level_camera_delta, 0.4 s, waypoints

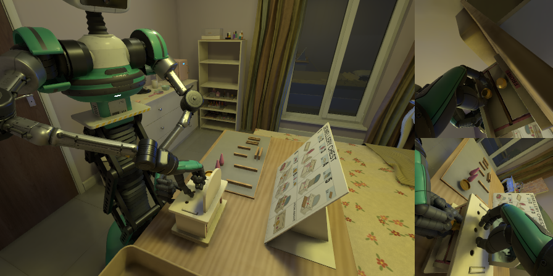R -45 449 498, 32 94 -13, 58 -8 81, 24, tips 14 27 124, 23 66 125, 6 66 125, -10 41 66, -21 39 59. L -92 494 524, 92 4 -39, 39 0 92, 3, tips 3 -35 125, 30 -61 125, 7 -44 69, -10 -41 63, -21 -40 56. Base. Camera 575, 0 46 89, 100 1 0

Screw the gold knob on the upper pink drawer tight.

R498509500501501501508t506492501i500501501m500500500r500500500l500500500 L500499499500500500514t510510499i486491500m500500499r500500500l500500500 B500500500
